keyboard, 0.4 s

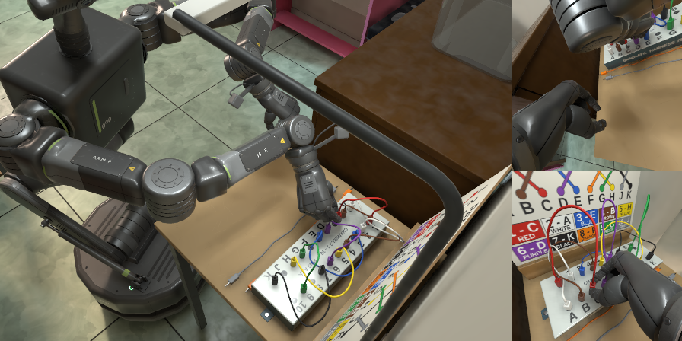R 188 815 509, 52 85 -5, -9 0 -100, 1, tips 13 35 124, 17 56 126, 7 45 62, -10 43 55, -22 42 50. L 65 781 726, 0 100 0, -94 0 35, 9, tips 15 -30 125, 15 -63 125, 7 -44 74, -10 -40 66, -22 -39 59. Base. Camera 900, 0 79 62, 100 0 0

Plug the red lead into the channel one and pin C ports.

R> f8 x1 thumb -2 -4 2 index -1 4 2
